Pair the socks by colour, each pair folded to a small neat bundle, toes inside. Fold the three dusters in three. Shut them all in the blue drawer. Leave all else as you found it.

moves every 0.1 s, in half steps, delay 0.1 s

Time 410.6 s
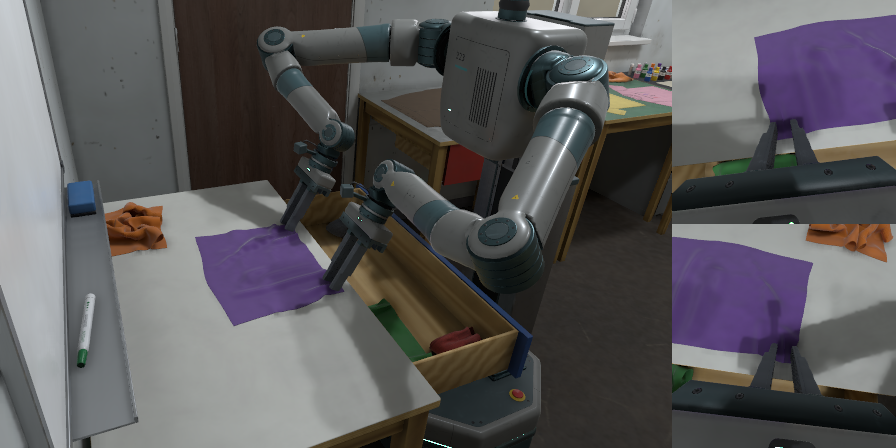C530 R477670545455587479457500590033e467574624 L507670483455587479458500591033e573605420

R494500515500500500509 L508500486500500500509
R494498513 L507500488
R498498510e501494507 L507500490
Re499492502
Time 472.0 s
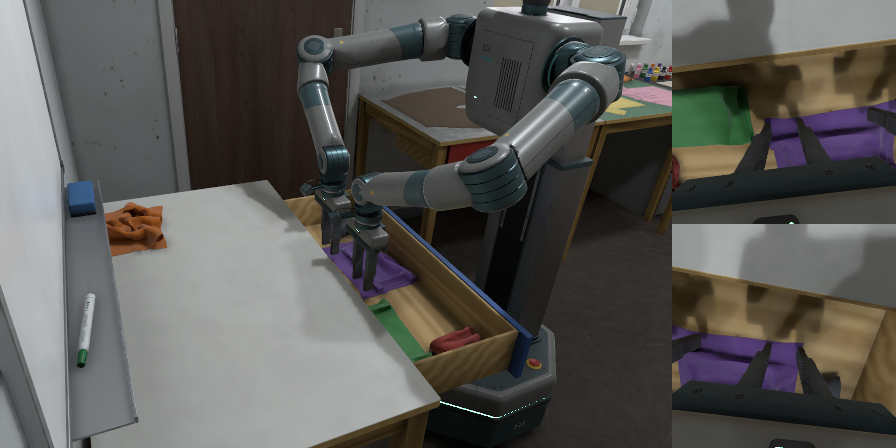C530 R507699564501600500456500590046e492581631 L528699523500600500456500590046e577594465

R502516501 L502514501
hold
hold
hold
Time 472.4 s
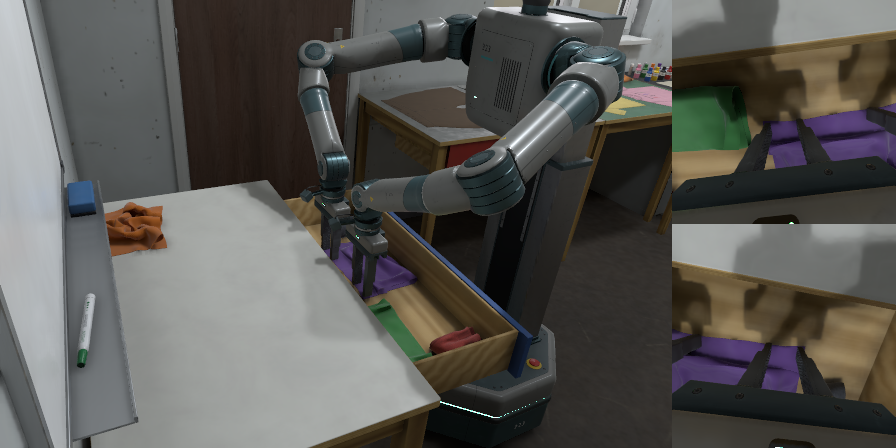C530 R507702564500600500456500590046e493583630 L528702523500600500456500590046e577595466

hold
R502498501500500500492 L502498501500500500491
hold
hold
hold
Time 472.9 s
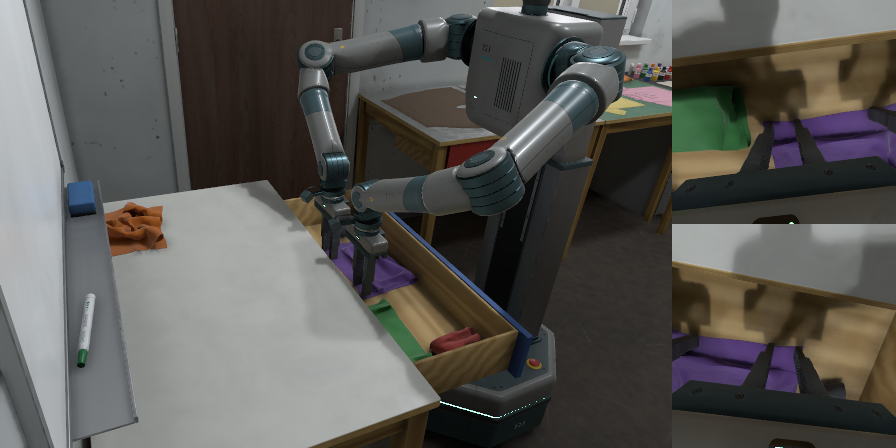C530 R507702564500600500455500590038e493583630 L528702523500600500456500590037e577595466

R502498501500500500494 L501498503500500500495
hold
hold
hold
